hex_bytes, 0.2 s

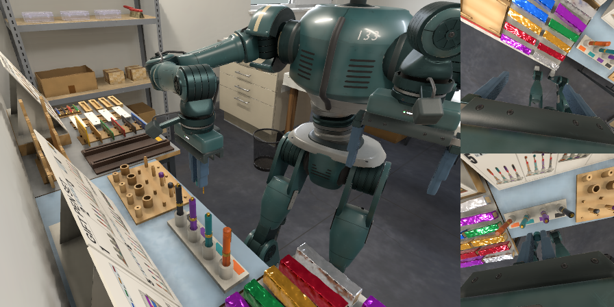R -58 365 515, 0 100 0, -61 0 79, 15. L 260 254 387, 0 100 0, -80 0 60, 110. Base. Camera 1355, 1 51 86, 100 -2 0

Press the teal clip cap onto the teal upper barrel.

81F6A486E800800800FFF800800800800800800000800800800
